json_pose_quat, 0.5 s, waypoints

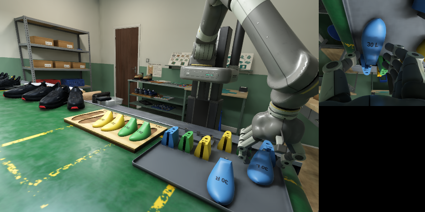R 418 390 60, -37 -4 -93, 9 -100 0, 67, tips 0 -46 176, 30 44 178, 0 44 178, -30 44 178. Base. Camera 966 358 317, -78 -57 -26, -60 80 7
{"arm": {"position": [0.418, 0.390, 0.060], "rotation": [0.011, 0.980, 0.046, -0.191], "gripper": 0.067, "thumb": [0.000, -0.046, 0.176], "index": [0.030, 0.044, 0.178], "middle": [0.000, 0.044, 0.178], "ring": [-0.030, 0.044, 0.178]}, "base": [0.000, 0.000, 0.000]}

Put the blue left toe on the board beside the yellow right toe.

{"arm": {"position": [0.417, 0.389, 0.042], "rotation": [0.010, 0.981, 0.045, -0.190], "gripper": 0.063, "thumb": [0.000, -0.043, 0.176], "index": [0.030, 0.040, 0.178], "middle": [0.000, 0.040, 0.178], "ring": [-0.030, 0.041, 0.178]}}
